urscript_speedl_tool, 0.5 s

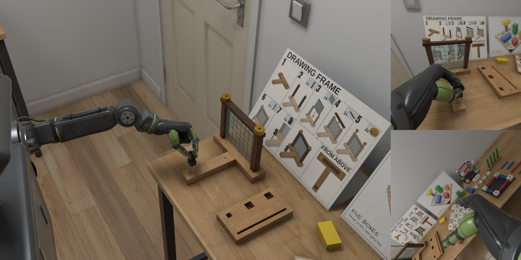R 165 702 340, 17 37 91, 92 26 -28, 96, tips 15 -12 123, 21 106 124, 4 106 125, -13 107 122, -28 104 102. L -19 951 932, 45 77 -45, -81 14 -57, 0, tips 17 -41 124, 26 -52 125, 9 -52 125, -10 -43 56, -22 -42 50. Base. Camera 1052, -1 68 74, 100 1 0

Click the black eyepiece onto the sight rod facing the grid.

speedl(in_tool([-0.001, -0.001, -0.002, 0.00, 0.00, 0.00]), a=5) # right
rq_move(0) # right
set_thumb([0.000, 0.000, 0.000]) # right
set_index([0.000, 0.000, 0.000]) # right
set_middle([0.000, 0.000, 0.000]) # right
set_ring([0.000, 0.000, 0.000]) # right
set_little([0.000, 0.000, 0.000]) # right
speedl(in_tool([-0.012, 0.005, 0.018, 0.00, 0.00, 0.00]), a=5) # left
rq_move(255) # left
set_thumb([0.002, -0.007, -0.005]) # left
set_index([-0.001, -0.001, 0.000]) # left
set_middle([-0.002, 0.002, -0.002]) # left
set_ring([0.000, 0.000, 0.000]) # left
set_little([0.000, 0.000, 0.000]) # left
set_base([0.000, 0.000, 0.000])
